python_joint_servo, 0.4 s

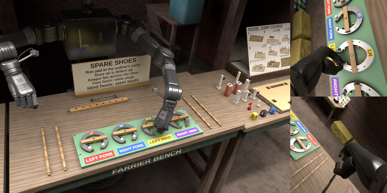R joints 90 66 -72 92 87 -71 6, 524 -357 301, 0 1 -100, 94 35 0, 10, tips 17 29 106, 17 65 108, 7 43 74, -10 40 66, -22 39 59. L joints 70 25 -70 50 80 -75 -45, 583 224 54, -16 34 -93, -39 84 38, 4, tips 16 -36 124, 24 -56 126, 5 -55 124, -10 -43 56, -22 -42 51. Torso joints 379. Base. Camera 1366 -294 920, -72 37 -59, 41 91 7
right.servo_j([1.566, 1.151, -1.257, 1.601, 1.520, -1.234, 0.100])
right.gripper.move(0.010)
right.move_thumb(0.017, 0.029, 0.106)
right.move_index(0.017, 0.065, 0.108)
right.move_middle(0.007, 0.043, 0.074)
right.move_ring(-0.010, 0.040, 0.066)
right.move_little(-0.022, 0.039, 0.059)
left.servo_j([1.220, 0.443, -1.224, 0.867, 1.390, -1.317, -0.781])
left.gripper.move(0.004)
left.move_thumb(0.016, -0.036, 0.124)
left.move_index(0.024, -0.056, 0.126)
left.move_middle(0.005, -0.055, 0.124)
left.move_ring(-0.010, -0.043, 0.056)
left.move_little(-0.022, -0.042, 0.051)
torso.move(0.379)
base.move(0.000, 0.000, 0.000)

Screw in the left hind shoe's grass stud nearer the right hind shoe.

right.servo_j([1.564, 1.151, -1.258, 1.601, 1.519, -1.231, 0.101])
right.move_ring(-0.010, 0.041, 0.066)
right.move_little(-0.021, 0.039, 0.059)
left.servo_j([1.258, 0.332, -1.243, 0.674, 1.468, -1.530, -1.804])
left.gripper.move(0.000)
left.move_thumb(0.016, -0.051, 0.119)
left.move_index(0.022, -0.046, 0.123)
left.move_middle(0.006, -0.052, 0.123)
left.move_little(-0.021, -0.041, 0.052)
torso.move(0.380)
